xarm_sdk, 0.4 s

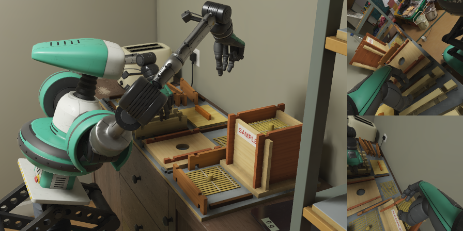R 497 -248 380, -1 0 -100, 82 57 0, 31, tips 15 24 124, 24 70 125, 6 69 125, -10 40 66, -21 39 59. L 440 105 96, 17 8 -98, -1 100 8, 31, tips 15 -24 124, 24 -70 125, 6 -69 125, -10 -40 66, -21 -39 60. Base. Camera -234 -1419 842, 39 82 -41, 90 -43 0
right.set_servo_cartesian([496.9, -247.8, 379.6, -179.9, -0.4, 124.8])
right.set_gripper_position(273)
right.move_thumb(15.0, 23.8, 124.3)
right.move_index(23.6, 70.0, 125.5)
right.move_middle(5.9, 69.3, 125.3)
right.move_ring(-10.1, 39.9, 66.0)
right.move_little(-21.0, 39.0, 59.3)
left.set_servo_cartesian([440.4, 104.7, 95.6, 175.3, 9.7, 179.8])
left.set_gripper_position(270)
left.move_thumb(15.0, -24.1, 124.3)
left.move_index(23.6, -70.0, 125.5)
left.move_middle(5.8, -69.3, 125.3)
left.move_ring(-10.0, -40.1, 66.2)
left.move_little(-20.9, -39.0, 59.8)
base.move(0.0, 0.0, 0.0)

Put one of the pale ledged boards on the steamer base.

right.set_servo_cartesian([497.0, -247.8, 379.5, -179.8, -0.4, 124.8])
right.set_gripper_position(276)
right.move_thumb(15.1, 23.7, 124.3)
right.move_index(23.6, 70.1, 125.5)
right.move_middle(5.9, 69.4, 125.4)
right.move_ring(-10.3, 40.1, 65.5)
right.move_little(-20.6, 39.0, 59.2)
left.set_servo_cartesian([442.5, 104.2, 72.9, 174.8, 9.9, 179.7])
left.set_gripper_position(182)
left.move_thumb(15.0, -29.1, 124.3)
left.move_index(23.6, -65.0, 125.5)
left.move_middle(5.8, -64.3, 125.3)
left.move_ring(-10.1, -40.9, 66.2)
left.move_little(-20.5, -39.1, 59.9)
base.move(-0.1, 0.0, 0.0)
